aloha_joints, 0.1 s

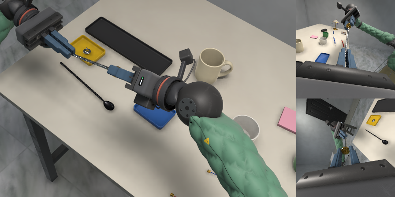R joints -57 99 73 115 -47 37 -160, 728 -370 305, 55 76 -34, 33 -57 -75, 24. L joints 68 -3 -34 65 -61 91 -57, 821 -242 255, -58 -81 -13, -81 58 0, 6. Torso joints 466. Camera 238 -400 922, 57 -5 -82, 4 -100 9
[1.189, -0.059, -0.598, 1.128, -1.070, 1.586, -1.001, 0.05, -1.000, 1.736, 1.277, 2.003, -0.825, 0.639, -2.800, 0.21, 0.466]

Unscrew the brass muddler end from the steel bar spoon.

[1.188, -0.059, -0.596, 1.126, -1.067, 1.587, -1.002, 0.00, -0.999, 1.735, 1.277, 2.003, -0.825, 0.642, -2.795, 0.31, 0.466]
